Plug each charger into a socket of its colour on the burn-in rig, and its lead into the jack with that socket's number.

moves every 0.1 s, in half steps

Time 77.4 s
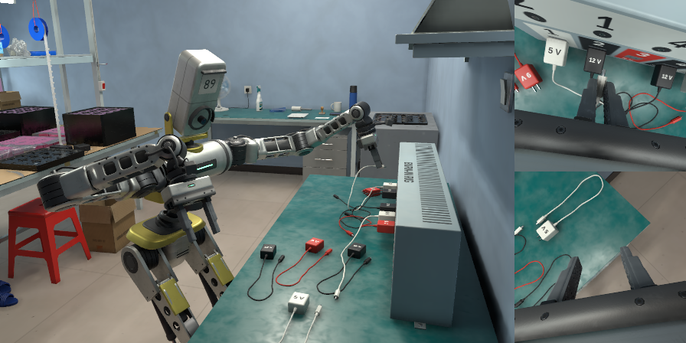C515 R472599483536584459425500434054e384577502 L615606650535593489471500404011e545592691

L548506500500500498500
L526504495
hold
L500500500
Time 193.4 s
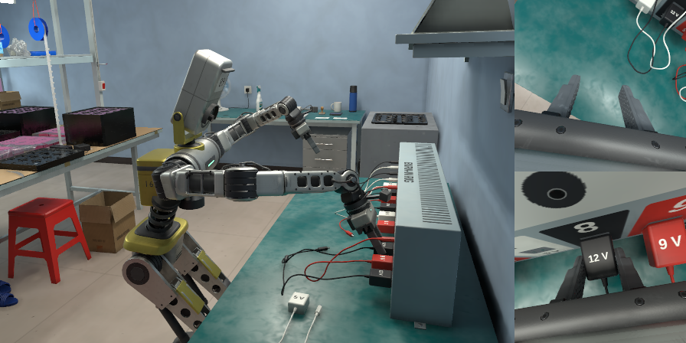C515 R586633532548587485471500404039e492579517 L559599690555584502504500400054e487580740

hold
hold
R500502500
R494490502
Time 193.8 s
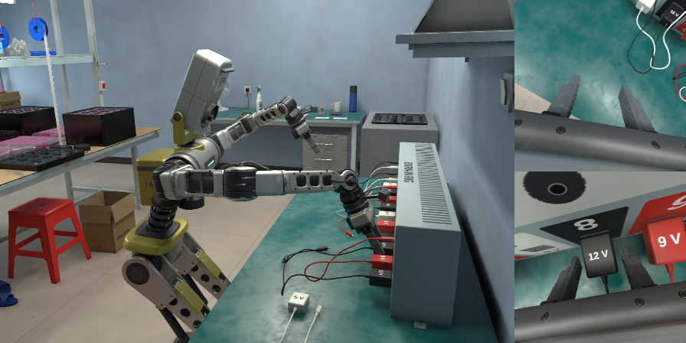C515 R586633532548587485471500404054e491578516 L559599690555584502504500400054e486580740

R484470505
R469450513500496500500e475468483
R453436522500488502500
R441430530500480502474
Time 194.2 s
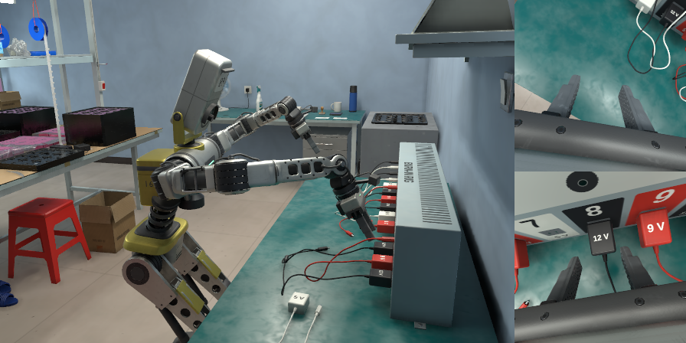C515 R578621536549587488476500403054e487573513 L559599690555584502504500400054e486580740

R433434535500476502500
R424448543500472502500
R416466551500468502500e449486468
R412488557502468502500e453494470
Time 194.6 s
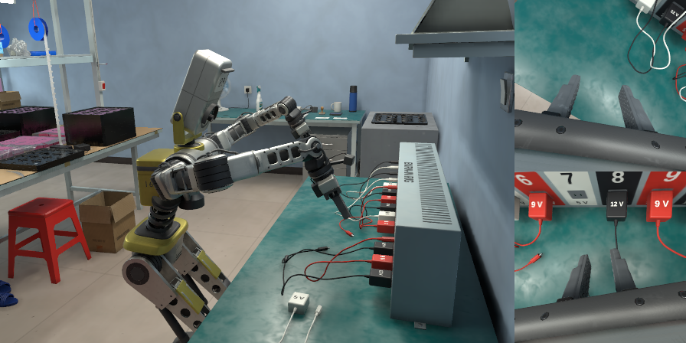C515 R563611544550587497495500400028e476568506 L559599690555584502504500400054e486580740

R414512557502468502500e459506472
R420534555500470502500
R430556551500474502500
R448568542500480502500
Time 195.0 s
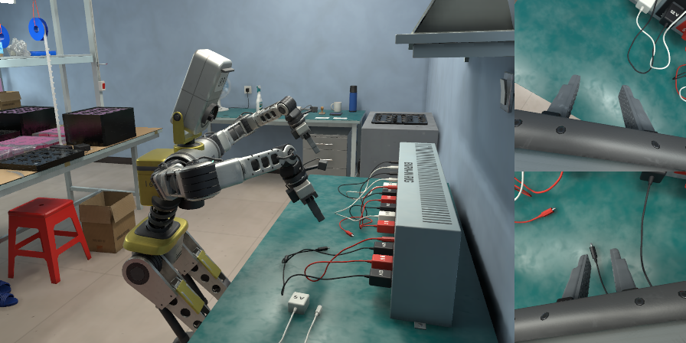C515 R544620557548587509518500402028e468571500 L559599690555584502504500400054e486580740

R467572531500488502500
R485564521502494502500
R498552512
R502534506
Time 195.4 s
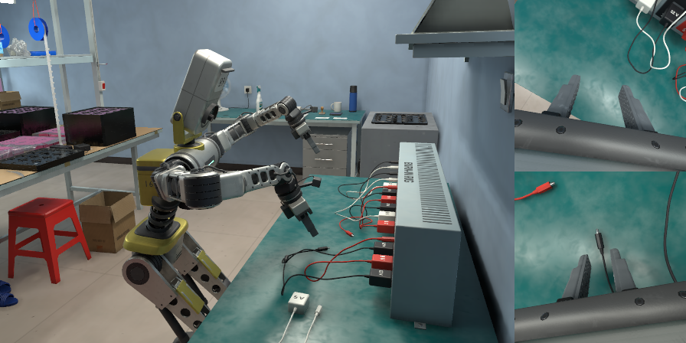C515 R542632561547588511522500403028e470576500 L559599690555584502504500400054e486580740

R502514502
R502502500e502496502
Re500492502
hold
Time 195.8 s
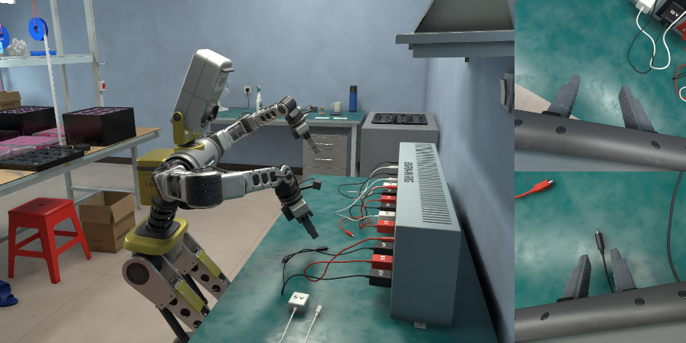C515 R542633561547588511522500403028e470576500 L559599690555584502504500400054e486580740

hold
R510516502
R520534505500498500500
R524544505
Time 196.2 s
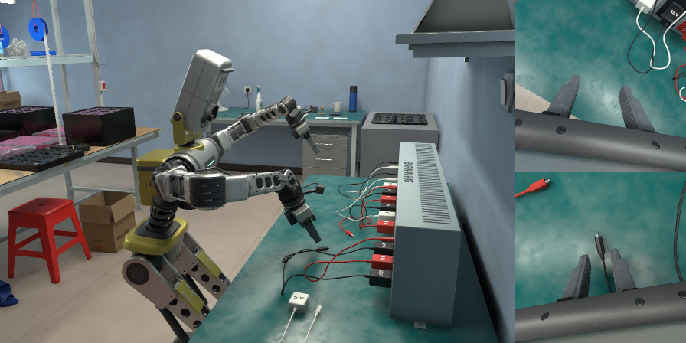C515 R545638562547588512523500403028e472578501 L559599690555584502504500400054e486580740

R524544507
R522538505
R518530505
R510518502
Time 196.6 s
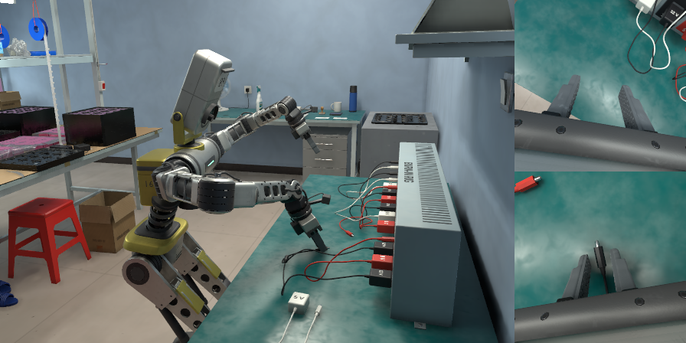C515 R549646563547588512523500403028e477581503 L559599690555584502504500400054e486580740

R504510500500500498472
R502502500
R500500502500500500500
hold
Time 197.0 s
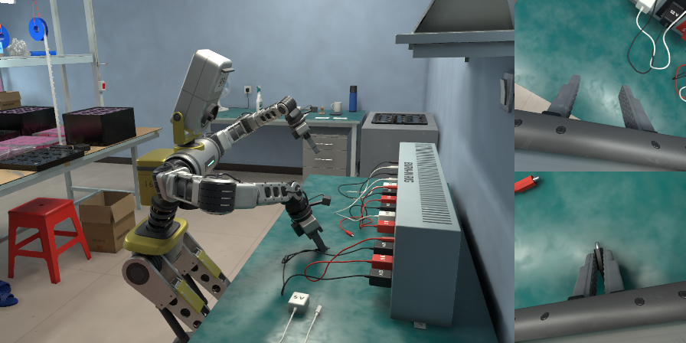C515 R550646563547587511523500403011e477582503 L559599690555584502504500400054e486580740

hold
hold
R494478500
R488450500
R482424493500504500500e478464493
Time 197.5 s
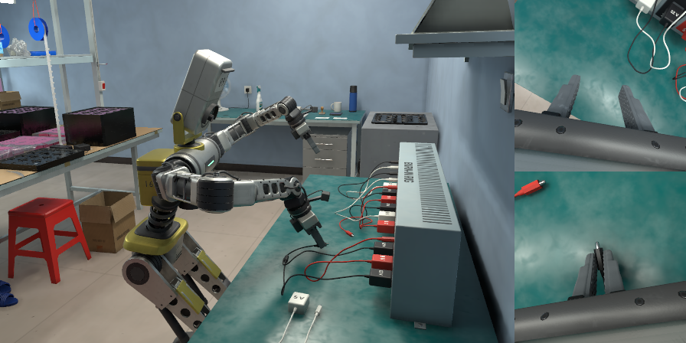C515 R549643563547587511523500403011e476580503 L559599690555584502504500400054e486580740

R481408485500510500500e470458491
R481400469500516500500e464462489
R486402455500520502500e464466491
R498408436500526502500
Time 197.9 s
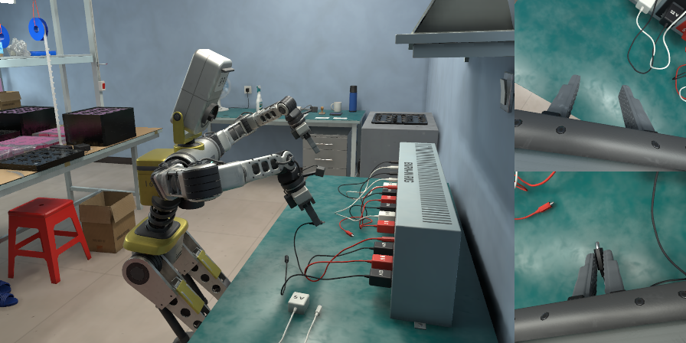C515 R544620556548587506512500401011e468571500 L559599690555584502504500400054e486580740

R511420422500528500500
R527436411500530500500
R542454405498530500500
R558470406498528500500
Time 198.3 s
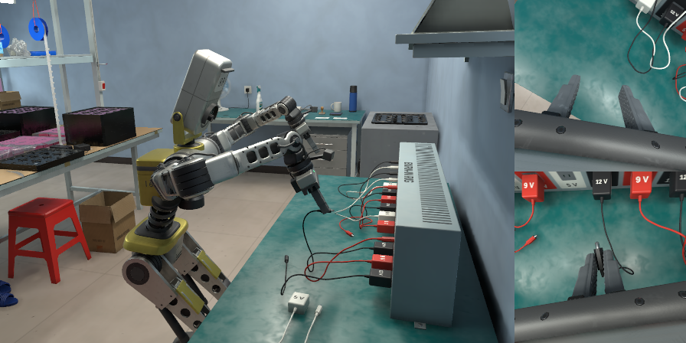C515 R550606538548588496490501400011e465569499 L559599690555584502504500400054e486580740

R567484408498526500500
R577496417498524498500e537492521
R581506427498520498500e547494528
R578510443498512498500e551498532
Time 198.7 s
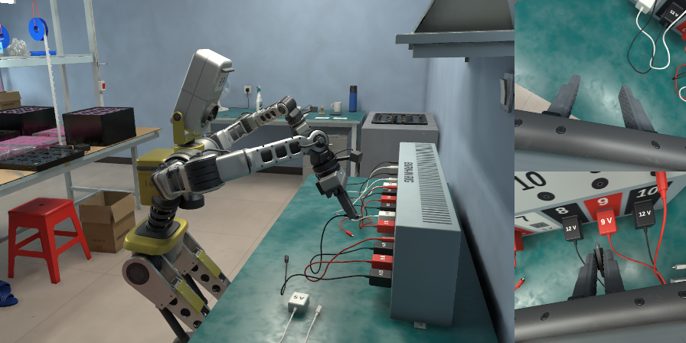C515 R565604520546588487473500404011e472568504 L559599690555584502504500400054e486580740

R572514459
R559512472
R545510484
R524506493
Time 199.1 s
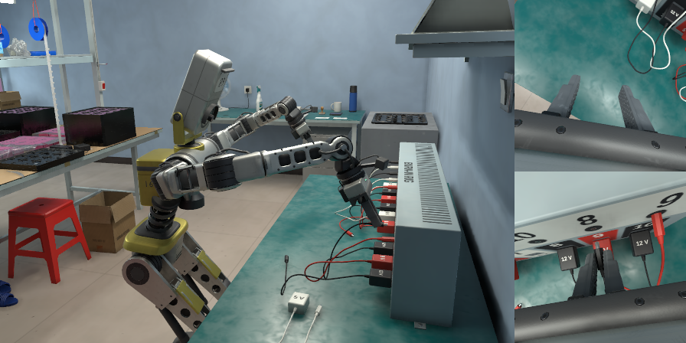C515 R578606512546587486471500404011e482569510 L559599690555584502504500400054e486580740

R508502500500500500500
hold
hold
hold
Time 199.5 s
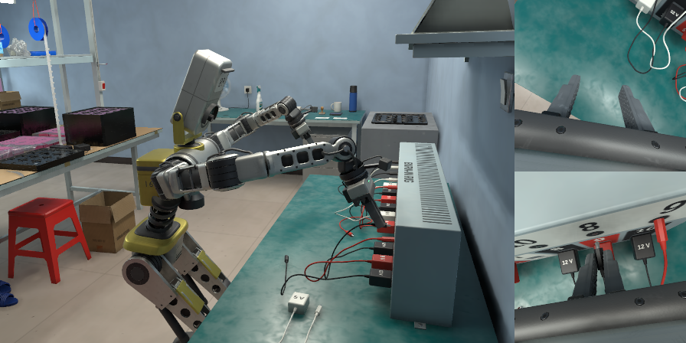C515 R579607512546587486471500404011e483569511 L559599690555584502504500400054e486580740

hold
R508500498
R516500495
R518502495
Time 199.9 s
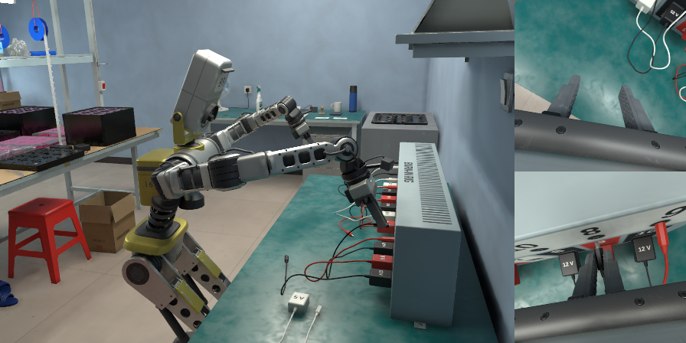C515 R581607512546587486471500404011e484570512 L559599690555584502504500400054e486580740

R514502495
R514498497
R516498495
R520498495
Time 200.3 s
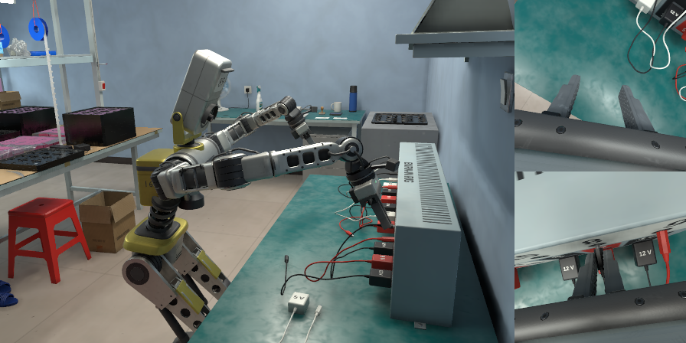C515 R583607511545588486471500404011e487570515 L559599690555584502504500400054e486580740

R522500493
R524500493
R526500491
hold
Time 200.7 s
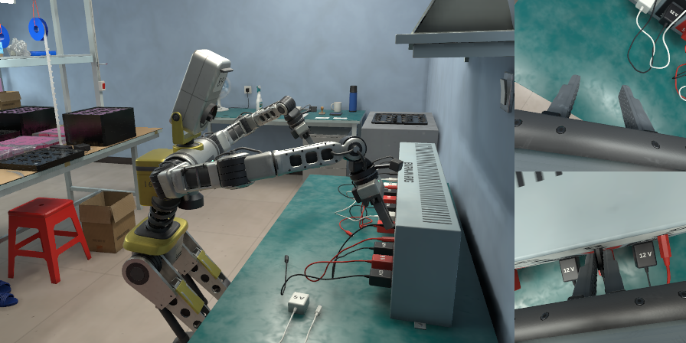C515 R584607511543589487471500404011e490571517 L558598690555584502504500400054e486580740

R524500491
R510500496
R498500500
R494500502
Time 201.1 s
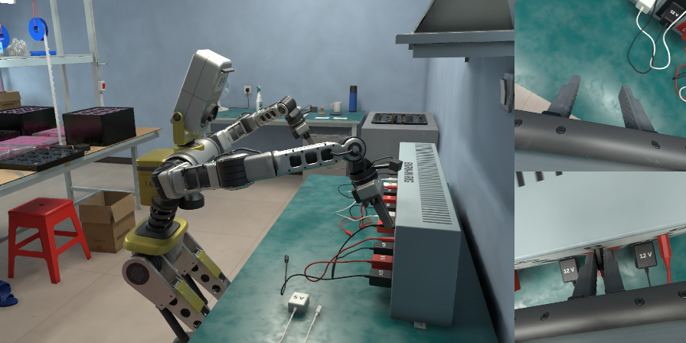C515 R584607511545588486471500404011e488570515 L559599690555584502504500400054e486580740

hold
hold
hold
R496498502500500500515
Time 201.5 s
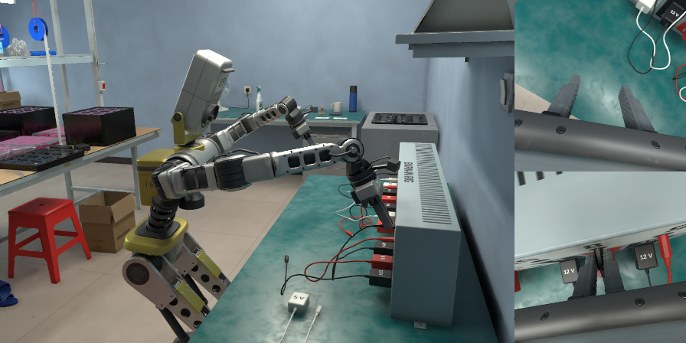C515 R584607511547587486471500404011e487571514 L559599690555584502504500400054e487580740

hold
hold
hold
R498498500
R486478503
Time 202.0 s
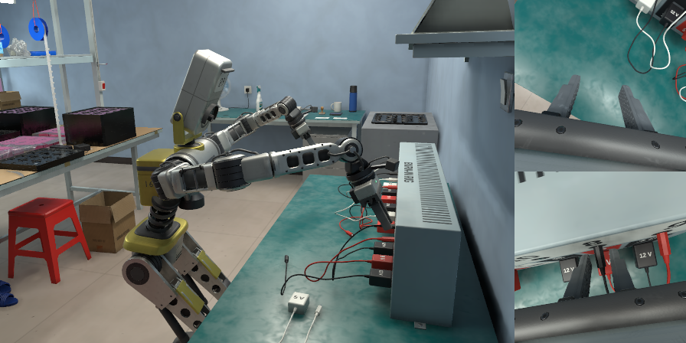C515 R583607511547587486471500404026e486570514 L559599690555584502504500400054e486580740

R472458509500496500500e476476487
R449444518500478500500e455474470
R429442529500456502503e438484458
R411460537500436500500e426506445
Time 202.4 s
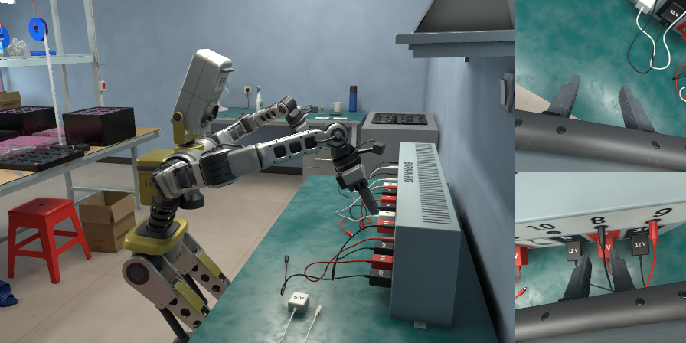C515 R573596515548587493487500401029e477566508 L559599690555584502504500400054e486580740

R402484542500422500500e422522445
R402508542502414502500e432532453
R406526543502412502500e439538462
R410542539500410500500e451538470
